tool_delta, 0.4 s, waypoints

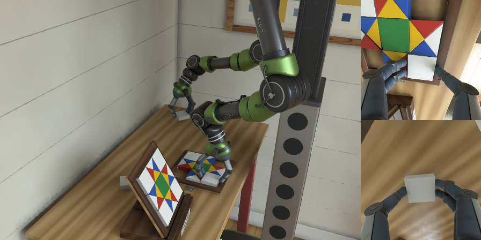R 28 795 1666, 0 100 0, 88 0 48, 53, tips 0 -36 146, 12 35 146, -12 35 147. L 136 807 1178, -13 99 3, 92 13 -38, 57, tips 0 37 145, 12 -37 147, -12 -37 147. Base. Camera 846, 1 45 89, 100 -3 0

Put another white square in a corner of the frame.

R401489477500500481485t500506499i500494499m500494499 L496468473498501511509t500505500i500497500m500497500 B500500500
